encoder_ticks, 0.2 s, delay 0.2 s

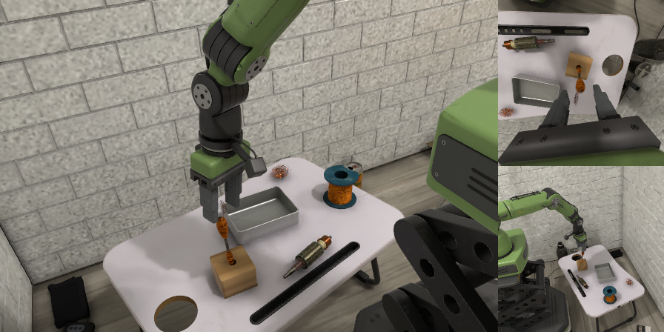R joints -30 89 11 61 9 25 0, 430 293 444, 5 9 -99, -43 90 6, 46. Torso joints 21. Camera -114 444 900, 78 -30 -56, -40 -91 -7
1707,3056,2174,2748,2147,2328,2051,46,21

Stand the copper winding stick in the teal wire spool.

1697,3126,2168,2655,2141,2347,2048,46,21
